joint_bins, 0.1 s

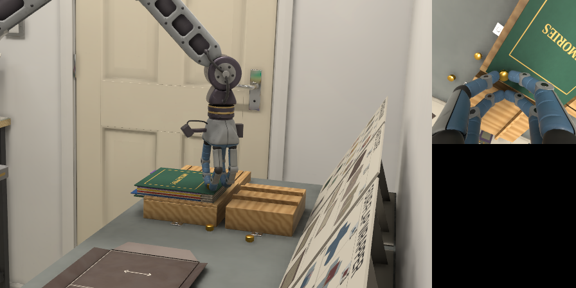R joints 66 46 91 0 43 -102, 510 -568 909, 0 0 -100, 81 58 0, 12, tips 19 -14 146, 18 14 146, -18 6 143, -18 -6 143. Torso joints 461. Camera -889 -939 1304, 94 26 -21, 27 -96 4

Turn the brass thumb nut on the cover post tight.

129 127 129 128 128 173 0 128 128 128 128 128 128 128 128 128 128 128 128 128
